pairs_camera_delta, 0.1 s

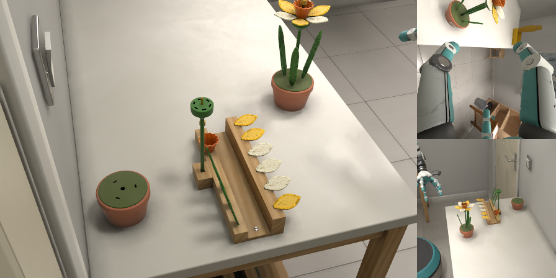R 406 -246 903, -36 -7 93, 64 -74 19, 155, tips 0 -86 147, 81 -27 147, 50 69 147, -50 69 147, -81 -27 147. Base. Camera 704, 0 -74 -68

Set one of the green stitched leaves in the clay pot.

position x=-24 y=+10 z=-4 rotation rx=-1.8 ry=-1.1 rz=-4.0 grip=-18 thumb thumb_x=+0 thumb_y=+10 thumb_z=+0 index index_x=-9 index_y=+3 index_z=+0 middle middle_x=-6 middle_y=-8 middle_z=+0 ring ring_x=+6 ring_y=-8 ring_z=+0 little little_x=+9 little_y=+3 little_z=+0
